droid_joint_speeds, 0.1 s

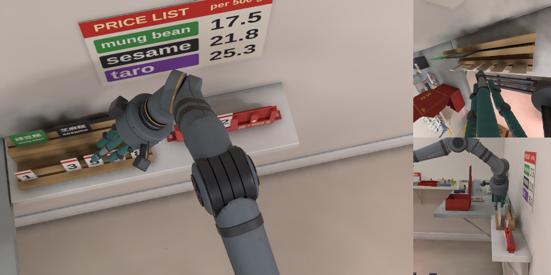R joints -29 26 60 66 28 66 -68, 696 275 113, 8 61 -79, 44 -73 -52, 30. Torso joints 792. Base. Camera 247 193 1300, 33 -11 -94, -31 -95 1

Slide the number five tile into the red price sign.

[-0.01, -0.04, 0.08, -0.08, 0.02, -0.03, 0.05, 0.77, -0.001, 0.000, 0.000, 0.00]
